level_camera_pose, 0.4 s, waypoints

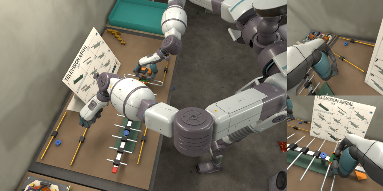R 49 1013 870, -9 93 -35, -97 0 26, 11, tips 24 36 133, 26 80 135, 8 54 93. L -204 991 565, -1 100 0, 68 0 73, 0, tips 24 -46 133, 27 -71 136, 9 -54 93. Base. Camera 1119, 4 80 59, 100 -5 0
R512753468491593465403500526011t500500500i500500500m500500500 L449748391499600500568500573000t500500500i500500500m500500500 B500500500

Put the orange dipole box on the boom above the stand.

R512754468490593465403500526008t500503500i500496500m500500501 Lm499500500
